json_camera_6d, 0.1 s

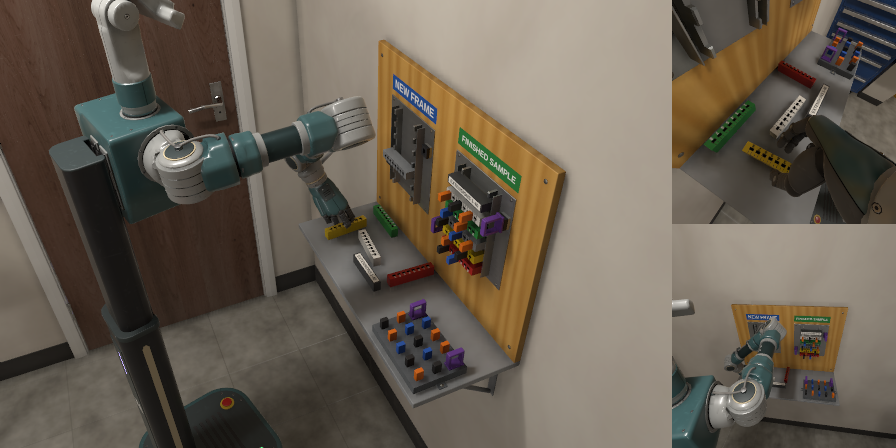R 19 -26 1662, 21 45 87, 52 70 -49, 34, tips 15 22 124, 24 71 125, 6 71 125, -10 41 66, -21 40 59. Base. Camera 1974, -3 -79 -62
{"arm": {"position": [0.019, -0.026, 1.662], "rotation": [0.826, -0.557, 0.086, 0.521, 0.697, -0.493], "gripper": 0.034, "thumb": [0.015, 0.022, 0.124], "index": [0.024, 0.071, 0.125], "middle": [0.006, 0.071, 0.125], "ring": [-0.010, 0.041, 0.066], "little": [-0.021, 0.040, 0.059]}, "base": [0.000, 0.000, 0.000]}

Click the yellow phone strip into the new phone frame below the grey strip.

{"arm": {"position": [0.018, -0.023, 1.664], "rotation": [0.821, -0.560, 0.112, 0.535, 0.683, -0.497], "gripper": 0.034, "thumb": [0.015, 0.022, 0.124], "index": [0.025, 0.071, 0.125], "middle": [0.006, 0.071, 0.125], "ring": [-0.010, 0.041, 0.066], "little": [-0.021, 0.040, 0.059]}, "base": [0.000, 0.000, 0.000]}
